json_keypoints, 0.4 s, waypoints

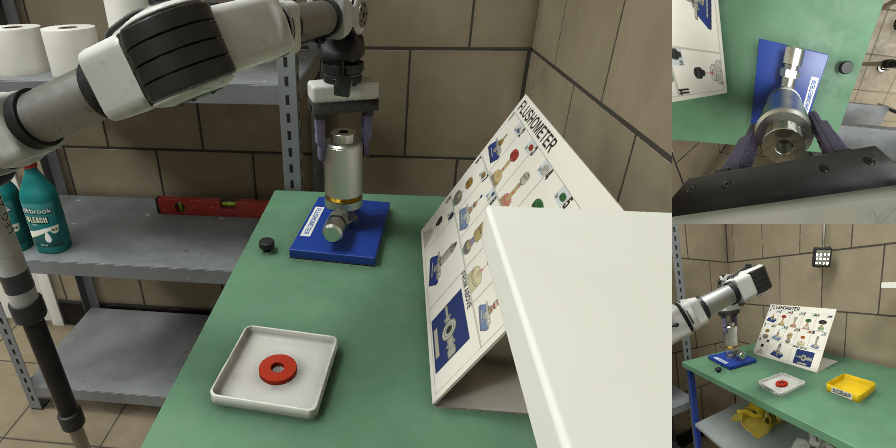R 704 296 163, 1 0 -100, -95 -32 -1, 67. Base. Camera 786 -557 477, -10 88 -47, 99 11 -1
{"arm": {"points": [703.4, 295.8, 283.3, 745.3, 310.3, 163.6, 662.8, 282.2, 163.0]}, "base": [0.0, 0.0, 0.000]}

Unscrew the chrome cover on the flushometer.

{"arm": {"points": [703.5, 295.6, 283.8, 735.2, 317.2, 164.0, 672.4, 275.0, 163.7]}, "base": [-0.2, -0.4, 0.000]}
